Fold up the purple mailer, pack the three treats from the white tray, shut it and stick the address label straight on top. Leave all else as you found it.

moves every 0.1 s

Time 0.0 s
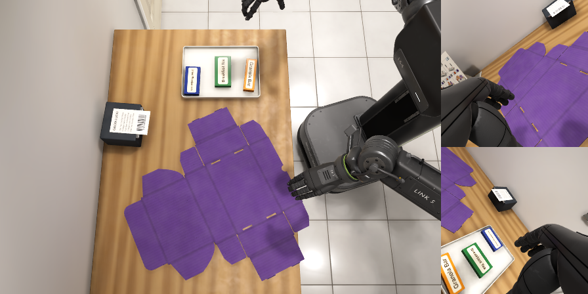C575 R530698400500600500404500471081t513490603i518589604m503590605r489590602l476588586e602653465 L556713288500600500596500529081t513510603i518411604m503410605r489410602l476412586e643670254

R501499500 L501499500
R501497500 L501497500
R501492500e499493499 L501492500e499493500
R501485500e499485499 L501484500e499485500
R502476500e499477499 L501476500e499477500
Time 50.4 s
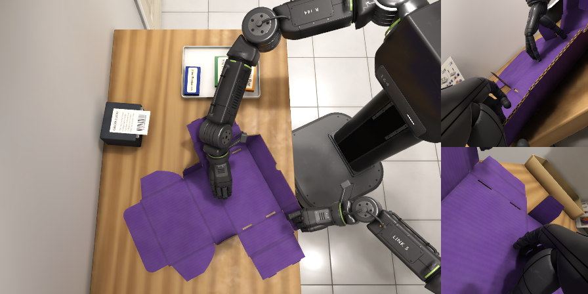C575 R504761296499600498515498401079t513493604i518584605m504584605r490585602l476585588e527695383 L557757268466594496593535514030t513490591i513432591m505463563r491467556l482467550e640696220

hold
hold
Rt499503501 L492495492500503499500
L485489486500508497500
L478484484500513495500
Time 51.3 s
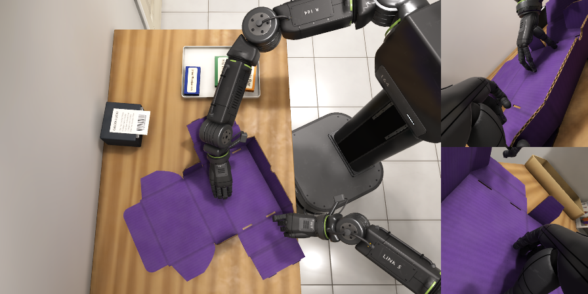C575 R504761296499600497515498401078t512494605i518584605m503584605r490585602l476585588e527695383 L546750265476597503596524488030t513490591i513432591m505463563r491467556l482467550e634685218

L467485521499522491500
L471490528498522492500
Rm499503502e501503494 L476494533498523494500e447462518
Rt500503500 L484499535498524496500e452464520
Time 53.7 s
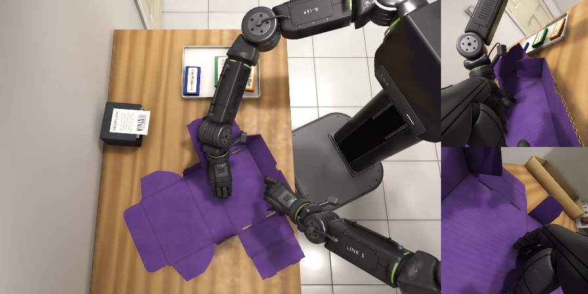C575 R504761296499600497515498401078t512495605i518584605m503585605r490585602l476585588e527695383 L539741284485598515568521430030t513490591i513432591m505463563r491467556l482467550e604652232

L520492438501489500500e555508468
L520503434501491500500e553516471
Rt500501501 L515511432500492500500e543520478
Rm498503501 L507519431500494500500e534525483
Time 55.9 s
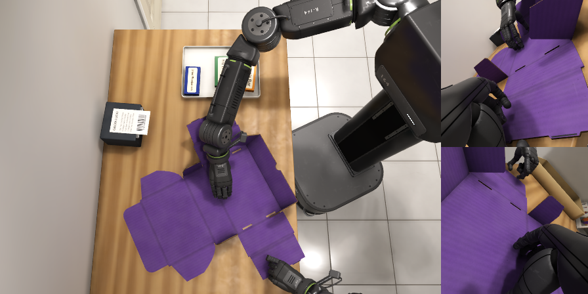C575 R504761296499600498515498401078t513494605i518584605m503585605r490585602l476585588e527694383 L542763233483598512580521444030t513490591i513432591m505463563r491467556l482467550e624680220

L496506507
L496503507
L496502507
Rt501503501 L497501505
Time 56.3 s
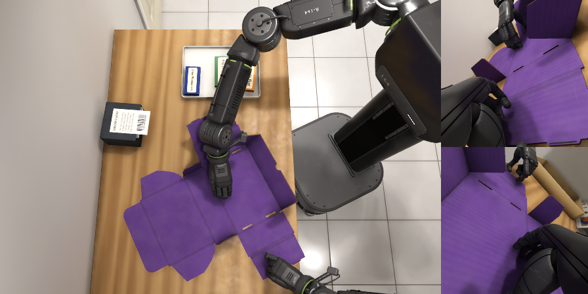C575 R504761296499600498515498401078t513494605i518584605m503584605r490585602l476585588e527694383 L541764235483598511580521444031t511491591i513432591m505463563r491467556l482467550e623680220

L497499504t502499500
L497497503
Rm498505501 L497496503t503498499
L498494503t503497499
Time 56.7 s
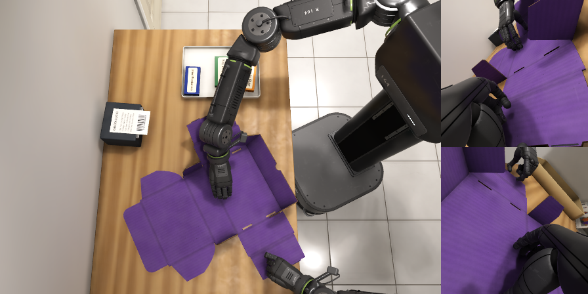C575 R504761296499600497515497401078t513494605i518584605m503584605r490585602l476585588e527694383 L541763235483598511580521444032t511492592i513432591m505463563r491467556l482467550e623680220

L498492503
L498491504t504496498
Rm498506501 L498491504t504495498
L497490505
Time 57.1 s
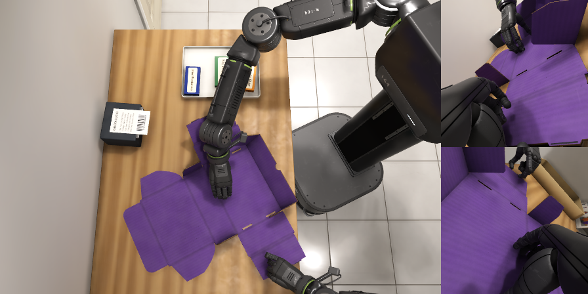C575 R504761296499600497515498401078t512494605i518584605m503584605r490585602l476585588e527694383 L541760235482598511580521444031t512491591i513432591m505463563r491467556l482467550e623678220

L497489505
L497488506
Rt501503500 L497490505t504496498
L499504501
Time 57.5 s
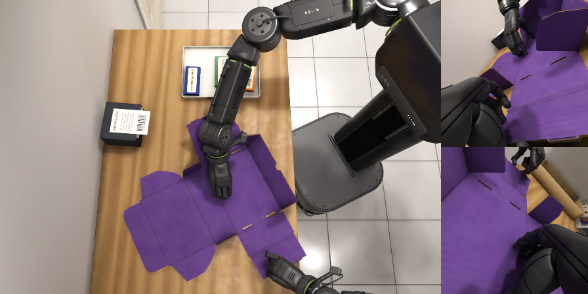C575 R504761296499600497515498401078t512494604i518584605m503584605r490585602l476585588e527694383 L541757236482598511580521444029t513489591i513432591m505463563r491467556l482467550e624675220

Rm498507501 L501519496
L502525495
L501521497
L499513500
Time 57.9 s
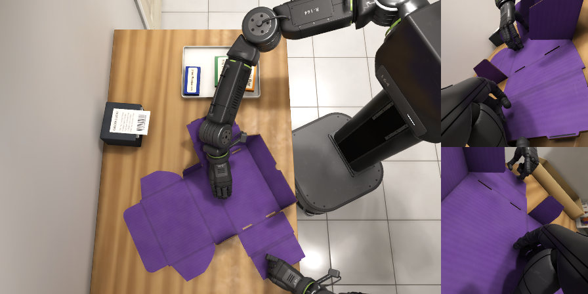C575 R504761296499600498515498401079t512494604i518584605m503584605r490585602l476585588e527694383 L541763234483598512580521444028t514488590i513432591m505463563r491467556l482467550e623680220

Rt501504501 L498507504
L497503506t501500499
L496502508
Lt501500499
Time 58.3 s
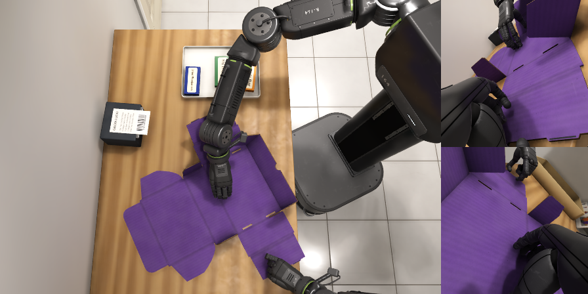C575 R504761296499600498515498401078t512494604i518584605m503584605r490585602l476585588e527694383 L541764234483598511580521444029t513489590i513432591m505463563r491467556l482467550e623681220

Rt502504502 Lt501500499
hold
Rm499507501 L497502505t502499499
hold
hold
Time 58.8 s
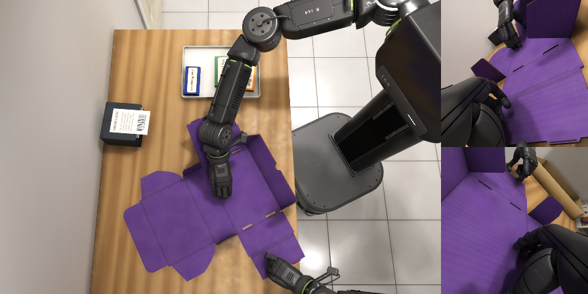C575 R504761296499600498515498401078t512494605i518584605m503584605r490585602l476585588e527694383 L541764235483598511580521444030t512490591i513432591m505463563r491467556l482467550e623680220

Rt502503501 L498498503504500504500t503498499
L499494502506500507500
L499490501509500511500
Rm499508501 L499486502509500512500
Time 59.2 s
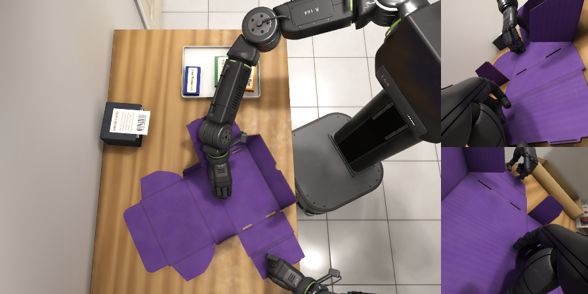C575 R504761296499600497515498401078t513494605i518584605m504584605r490585602l476585588e527694383 L541763235479597515579526444031t512491591i513432591m505463563r491467556l482467550e626683220

L499482503509500512500
Rm498508500 L498479505508500511500t503497498
L497476507507500509500
Rt501502500 L496476509505500507500
